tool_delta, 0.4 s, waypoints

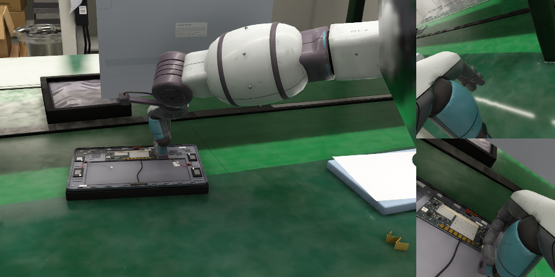R -89 502 977, 1 100 -1, -16 1 99, 0, tips 24 49 134, 27 67 136, 9 55 92. L -362 285 430, 0 100 0, 91 0 -42, 119, tips 22 14 152, 30 -130 154, 6 -130 154. Camera 534, 2 42 91, 100 -5 0

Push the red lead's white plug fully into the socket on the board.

R501500510500500500500t500502499i501497499m500500495 L500500500500500500500
